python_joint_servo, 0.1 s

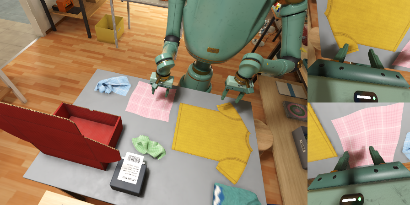R joints 4 -3 -1 108 122 140 126, 357 -220 102, 0 -1 -100, 0 -100 1, 61. L joints 23 28 -51 119 77 -131 106, 333 136 147, 10 -1 -99, 0 -100 1, 61. Torso joints 448. Base. Camera 959 -156 784, -61 -9 -79, -23 97 6
right.servo_j([0.074, -0.055, -0.025, 1.879, 2.132, 2.446, 2.204])
right.gripper.move(0.061)
left.servo_j([0.403, 0.495, -0.883, 2.080, 1.352, -2.280, 1.842])
left.gripper.move(0.061)
torso.move(0.448)
base.move(0.000, 0.000, 0.000)

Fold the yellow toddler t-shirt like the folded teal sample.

right.servo_j([0.029, -0.061, -0.164, 1.864, 2.193, 2.350, 2.412])
right.gripper.move(0.052)
left.servo_j([0.310, 0.538, -0.887, 2.079, 1.247, -2.164, 1.757])
left.gripper.move(0.052)
